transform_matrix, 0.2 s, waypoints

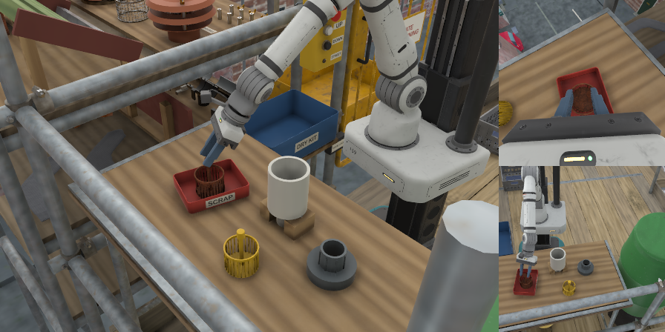R 663 -53 137, 53 -18 -83, -30 -95 1, 33. Camera 1071 851 866, -40 -68 -61, -86 52 -1
matrix: 0.791 -0.301 0.532 0.663 -0.244 -0.954 -0.176 -0.053 0.561 0.010 -0.828 0.137; gripper: 0.033

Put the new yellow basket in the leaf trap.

matrix: 0.801 -0.267 0.535 0.666 -0.215 -0.964 -0.159 -0.035 0.558 0.012 -0.830 0.161
